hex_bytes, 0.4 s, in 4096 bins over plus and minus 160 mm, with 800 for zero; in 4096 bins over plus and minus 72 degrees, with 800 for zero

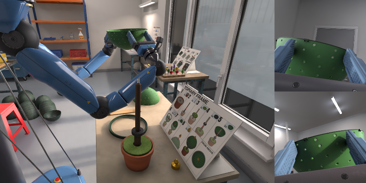R 3 45 867, -43 -63 65, 83 1 56, 94. L -124 45 1055, 44 -62 -65, -83 0 -56, 94. Base. Camera 595, 0 39 92, 100 -1 0

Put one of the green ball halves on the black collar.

7836CC7A98037347F80007909237AD80B727800000800800800
